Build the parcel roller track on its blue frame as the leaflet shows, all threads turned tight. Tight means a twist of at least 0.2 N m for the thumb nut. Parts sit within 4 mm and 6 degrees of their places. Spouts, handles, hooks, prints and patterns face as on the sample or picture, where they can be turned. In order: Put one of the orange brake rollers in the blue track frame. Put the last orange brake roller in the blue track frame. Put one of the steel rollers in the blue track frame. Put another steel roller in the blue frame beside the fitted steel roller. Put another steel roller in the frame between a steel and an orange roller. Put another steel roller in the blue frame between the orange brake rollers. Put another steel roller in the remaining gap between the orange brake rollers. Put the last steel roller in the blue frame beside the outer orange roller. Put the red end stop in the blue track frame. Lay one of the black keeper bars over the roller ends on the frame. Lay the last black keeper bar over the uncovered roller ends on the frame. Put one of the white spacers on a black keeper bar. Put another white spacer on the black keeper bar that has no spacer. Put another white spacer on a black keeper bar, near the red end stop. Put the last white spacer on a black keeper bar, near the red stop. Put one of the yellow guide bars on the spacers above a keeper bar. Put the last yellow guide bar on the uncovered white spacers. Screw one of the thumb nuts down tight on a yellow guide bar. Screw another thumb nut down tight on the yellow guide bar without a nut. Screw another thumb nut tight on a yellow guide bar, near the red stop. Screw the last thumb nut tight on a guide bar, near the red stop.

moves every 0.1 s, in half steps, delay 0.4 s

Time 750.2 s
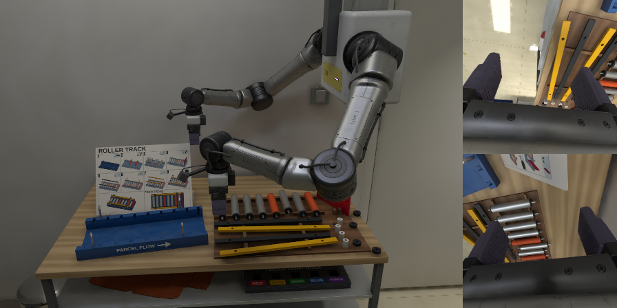C523 R460636619500600500496500600094e530601660 L489641490500600500496500600094e560600450

hold
R499490496501500502500
R495476491499500504500
R490452480498500509500
R487432470500500513500
R485418463501500516500
R484410459499500519500
R481408458499500519500
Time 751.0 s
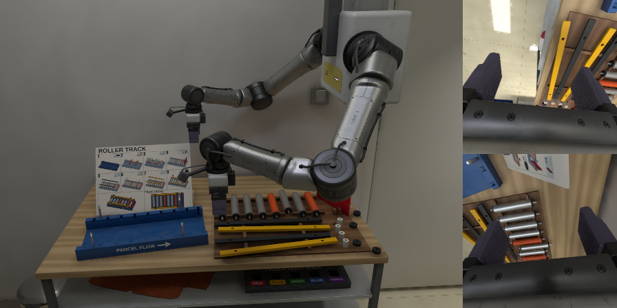C523 R460634618498600500496500600094e530601660 L489641490500600500496500600094e560600450

R481408458499500519500e466458489
R480408454498500521500e463450494
R480410454499500523500e466456485
R479412452499500523500e469462472
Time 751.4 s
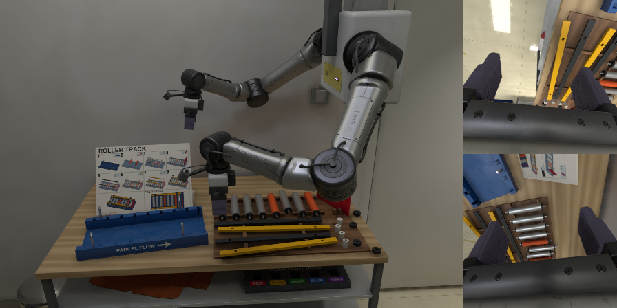C523 R456614610485599499496500600094e525597657 L489641490500600500496500600094e560600450

R479410450499500523500e469462465
R479416452500500521500e471462465
R482424453500500521500e473462466
R484440461499500517500
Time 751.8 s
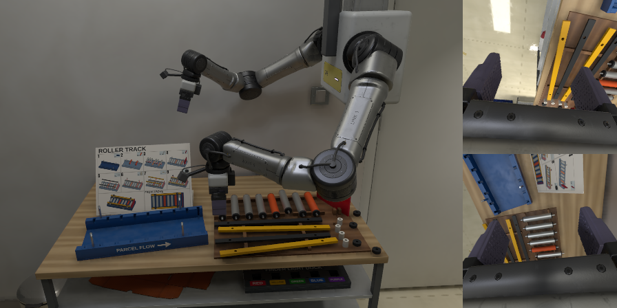C523 R452597601471596499496500600094e518588654 L489641490500600500496500600094e560600450

R488460474500500513500
R494478485
R498492494499500502500
hold
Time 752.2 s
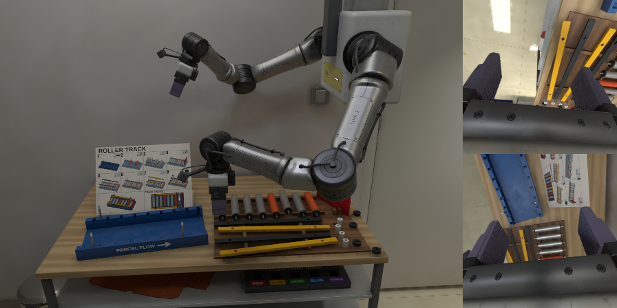C523 R448577589454589499496500600094e511579647 L489641490500600500496500600094e560600450

hold
hold
B503500500
B510500500
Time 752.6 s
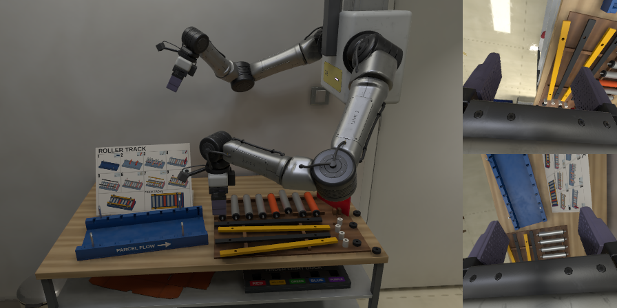C523 R446573587450587498496500600094e509576644 L489641490500600500496500600094e560600450

B521500500
R496498501 B531500500
B541500500
B549500500
B556500500
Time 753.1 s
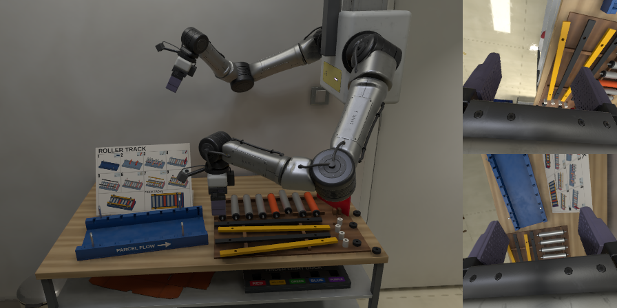C523 R445573587450587498496500600094e508576644 L488641490500600500496500600094e558600450

B561500500
B565501500
B567501500
B568500500
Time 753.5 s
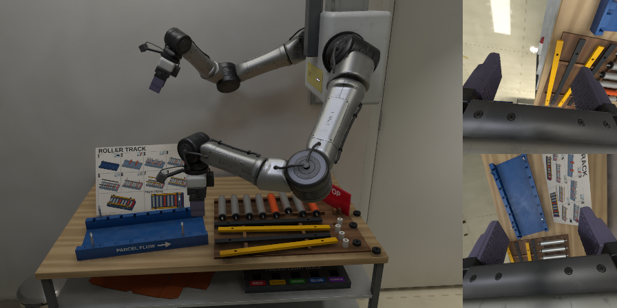C523 R428573586450587498496500600094e491576643 L471641490500600500496500600094e541600449

B567500500
B564500500
B560500500
B554500500
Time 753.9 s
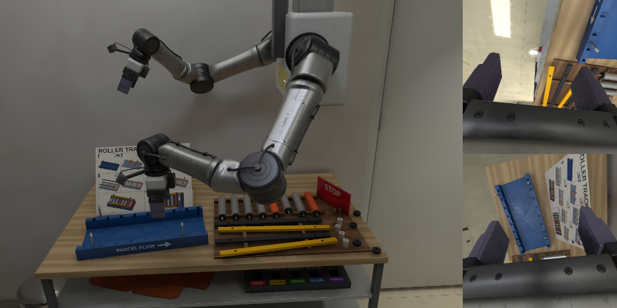C523 R400573585450587498496500600094e463576642 L443641488500600500496500600094e514600448

B547500500
B539500500
B530500500
B520500500
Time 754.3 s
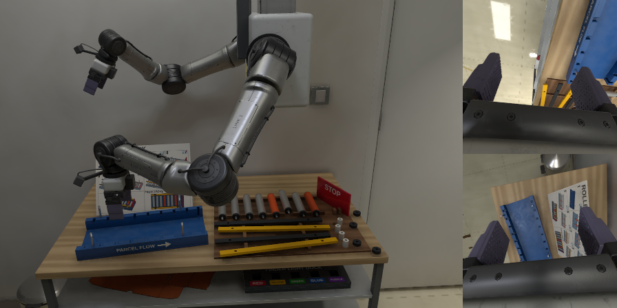C523 R372573584450587498496500600094e435576641 L414641487500600500496500600094e485600447

B509500500
hold
hold
hold
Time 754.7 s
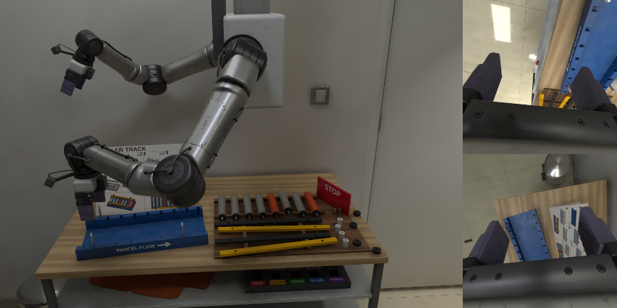C523 R354573583450587498496500600094e417576640 L396641487500600500496500600094e468600446

hold
hold
hold
R500502500 L500502500
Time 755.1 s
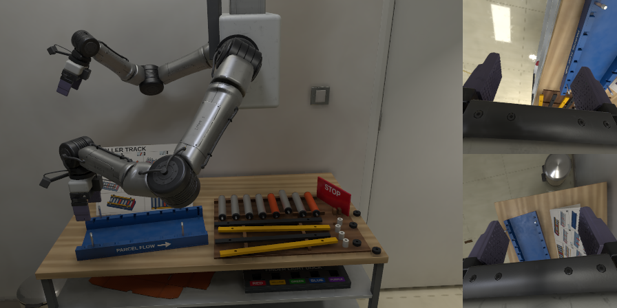C523 R352573583450587498496500600094e415576640 L395641486500600500496500600094e465600446

R500512500e500512500 L500512500e500512500
R500528500e500528500 L500528500e500530500
R500544500e500542500 L502544501e500542500
R500552500e502548501 L500552500e501546502
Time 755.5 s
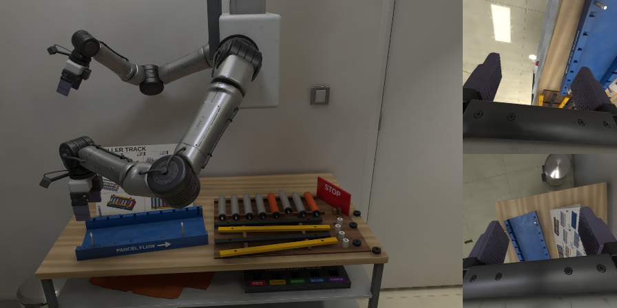C523 R352573583450587498496500600094e415576640 L395641486500600500496500600094e465600446

R500552500e502548501 L500550500e501544502
R500544500e500544500 L500544500e500542500
R500540500e500542500 L500542500e500542500
R500538500e500540500 L500538500e500540500
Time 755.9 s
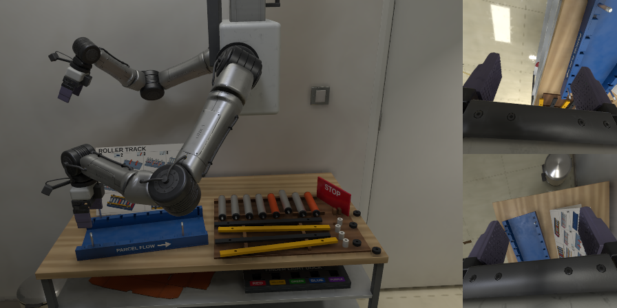C523 R352580583450587498496500600094e415582640 L395648487500600500496500600094e465605446

R500530500e498534499 L500528500e499536498
Re498518499 Le497522497
hold
hold
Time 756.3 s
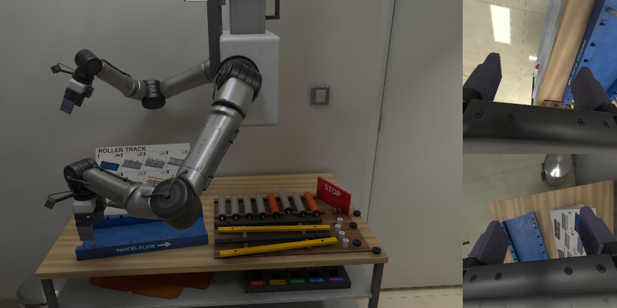C523 R352590583450587498496500600094e416592641 L395658487500600500496500600094e466615446

hold
hold
R500488500 L515506510500504500500
R500472500 L533508519500510500500
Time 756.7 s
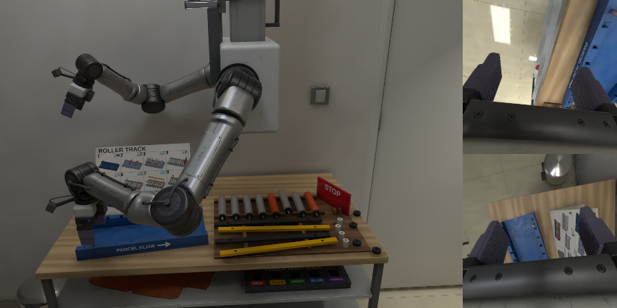C523 R352593583450587498496500600094e415596640 L394661486500600500496500600094e465620446

R502454499e487466500 L554512534500516500500
R502442499e482444510 L571514543500522500500
R501436502e482430518 L582518551500524500500
R501440502e485428519 L587518553500524500500
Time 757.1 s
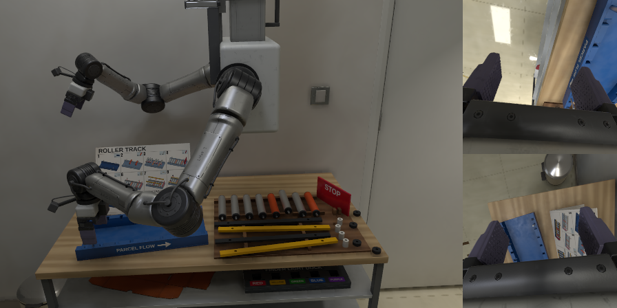C523 R352591583450587498496500600094e415596640 L397661488500600500498500600094e466620446

R500454500e489442514 L589518555500526500500
R500472500e493464506 L589518555501526498500
R500488500 L587518555501526498500
R500496500 L587518555500526500500
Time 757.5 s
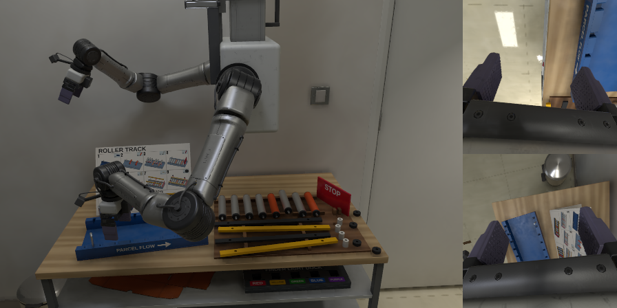C523 R352579583450587498496500600094e412585642 L412664497499600500515500599094e473622444

L589518555500526500500
L589518553500526500460
L587518555500526500460
L587518555499526498460
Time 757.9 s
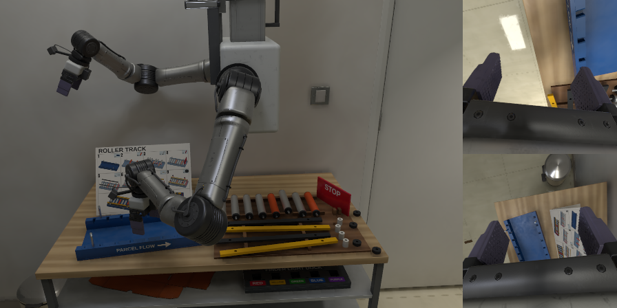C523 R352573583450587498496500600094e410576644 L429668508500600500531500595094e480625444

L587518555501526498500
L587518553502526499460
L589518555500526500465
L589518555500526500500
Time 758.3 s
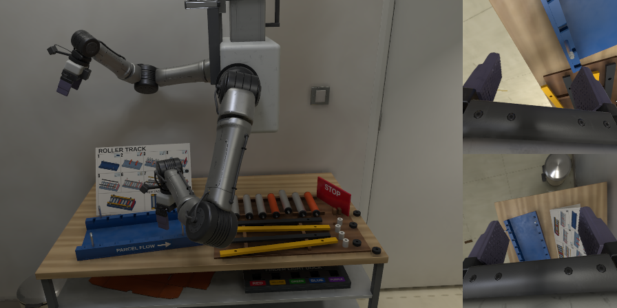C523 R352573583450587498496500600094e410576644 L451672521499600500551501586092e486630447

L587516555500526500500
L587516553499526498500
L589518555499526498500
L589520555500526500500e523526548
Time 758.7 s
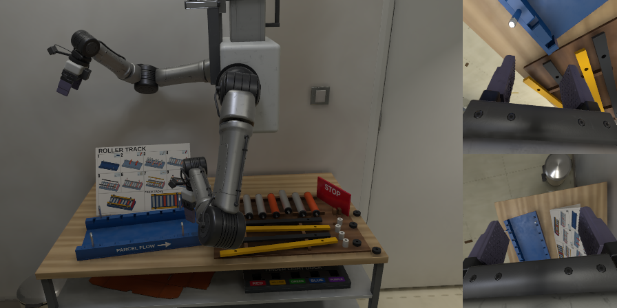C523 R352573583450587498496500600094e410576644 L470676533500600500567500574056e491637454

L587518553500526500500
L587518553500526500500
L589518555502526499500
L589518555501526498500
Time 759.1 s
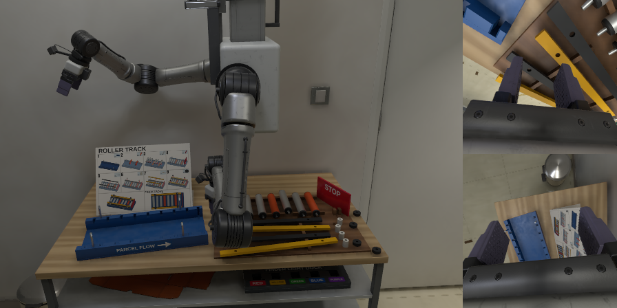C523 R352573583450587498496500600094e410576644 L487679544500600500579500561044e498644464

L587518553499526498500
L585518554500526500500e525516562
L587518555500526500500e525514563
L587518553500526500500e529512562
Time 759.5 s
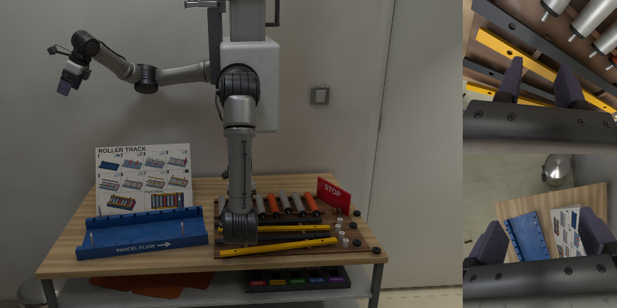C523 R352573583450587498496500600094e410576644 L509684557500600500591500542044e504649475

L579514547502524499500
L566512539502518499500
L543508527499512498500
L524504516499508498500
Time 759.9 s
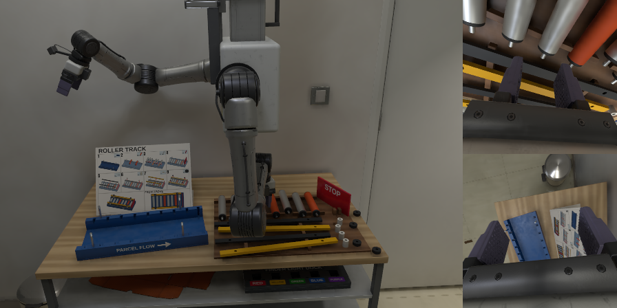C523 R352573583450587498496500600094e410576644 L528688569500600500597500523044e510653488

L508502506
L502502499
hold
L500500500
